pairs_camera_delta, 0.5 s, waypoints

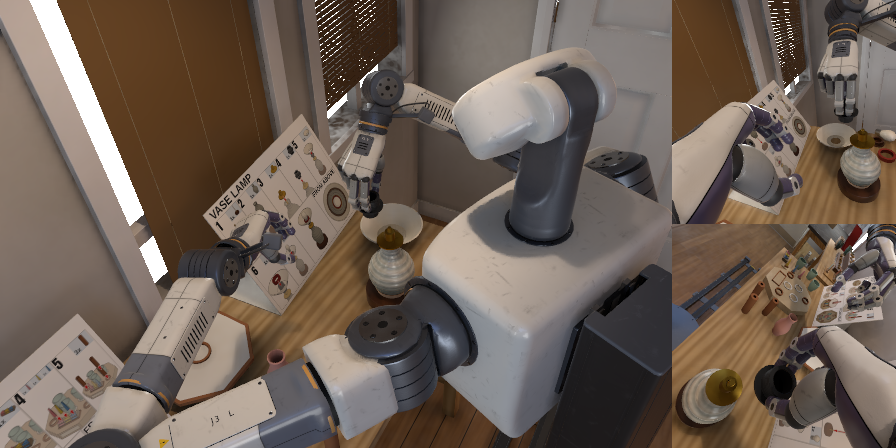R 68 -52 1202, 8 73 68, -49 62 -61, 31, tips 15 23 124, 23 70 125, 6 68 125, -10 42 56, -22 42 51. L -88 37 1061, 53 32 79, 17 87 -47, 36, tips 15 -21 124, 24 -73 126, 6 -72 125, -10 -40 66, -21 -39 60. Base. Camera 1066, -9 -73 -67

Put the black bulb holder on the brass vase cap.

R: position x=+39 y=+20 z=-1 rotation rx=+0.0 ry=+1.6 rz=+1.2 grip=-15 thumb thumb_x=+2 thumb_y=+22 thumb_z=-6 index index_x=-1 index_y=-11 index_z=-3 middle middle_x=+1 middle_y=-10 middle_z=-4 ring ring_x=+0 ring_y=+0 ring_z=+0 little little_x=+1 little_y=-1 little_z=+1 | L: position x=+0 y=+0 z=+0 grip=-1 thumb thumb_x=+0 thumb_y=+1 thumb_z=+0 index index_x=+0 index_y=+0 index_z=+0 middle middle_x=+0 middle_y=+0 middle_z=+0 ring ring_x=+0 ring_y=+0 ring_z=-1 little little_x=+0 little_y=+0 little_z=+0 | base forward=+0 left=+0 turn_left=+0.0
